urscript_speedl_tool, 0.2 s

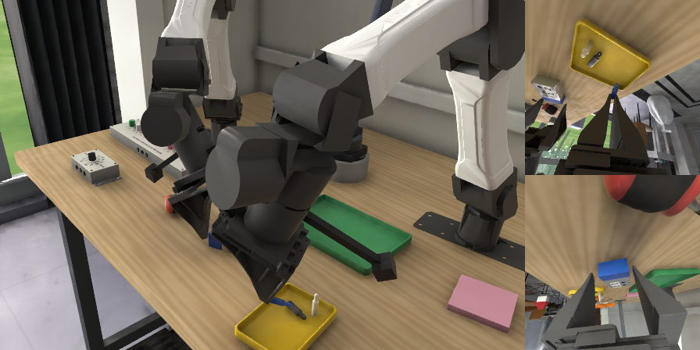R -73 415 638, 48 84 -27, 48 1 88, 64. L 14 381 433, -38 90 19, -37 4 -93, 7. Camera 445, 1 46 89, 100 -2 0

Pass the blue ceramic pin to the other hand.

speedl(in_tool([-0.087, 0.010, -0.176, 0.62, -0.15, 0.14]), a=5) # right
rq_move(38) # right
speedl(in_tool([-0.029, -0.017, -0.045, -0.07, -0.05, -1.01]), a=5) # left
rq_move(248) # left
